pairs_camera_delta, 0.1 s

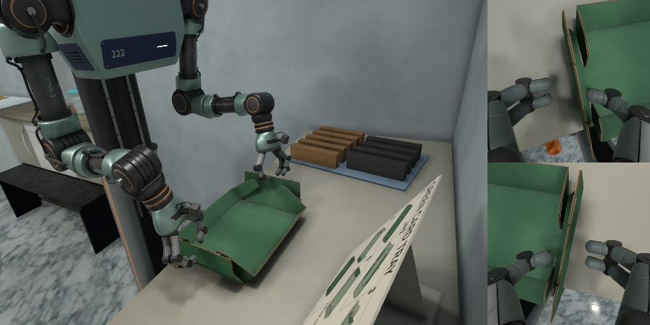R -105 200 687, 43 81 41, -30 55 -78, 41, tips 0 -30 129, 12 28 131, -12 28 131. L 97 49 960, 21 97 11, -74 23 -63, 41, tips 0 30 129, 12 -28 131, -12 -28 131. Base. Camera 547, -9 -90 -43

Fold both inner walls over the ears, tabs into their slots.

R: position x=+1 y=+26 z=+4 rotation rx=+0.0 ry=-0.3 rz=+0.0 grip=-5 thumb thumb_x=+0 thumb_y=+3 thumb_z=-1 index index_x=+0 index_y=-2 index_z=-1 middle middle_x=+0 middle_y=-2 middle_z=+0 | L: position x=+3 y=+24 z=+9 grip=-5 thumb thumb_x=+0 thumb_y=-2 thumb_z=+0 index index_x=+0 index_y=+2 index_z=-1 middle middle_x=+0 middle_y=+2 middle_z=-1 | base forward=+0 left=+0 turn_left=+0.0
